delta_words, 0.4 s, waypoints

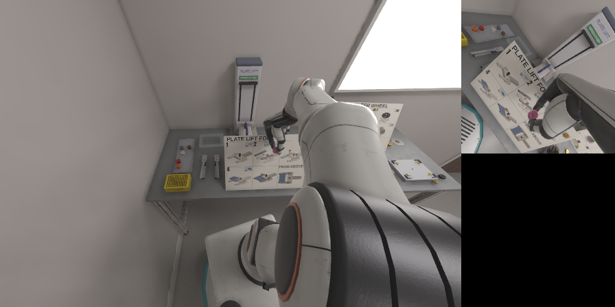R 198 496 467, 21 96 -17, -31 23 92, 11, tips 21 39 177, 23 79 179, 9 64 89, -14 61 80, -32 59 73. Base. Camera 767, 0 76 65, 100 0 0

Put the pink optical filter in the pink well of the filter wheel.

R right 151 down 8 away 5 tipaway 5 cw 21 tipleft 2 close 11t501511498i501488496m500500500r500500500l501500500 B500500500
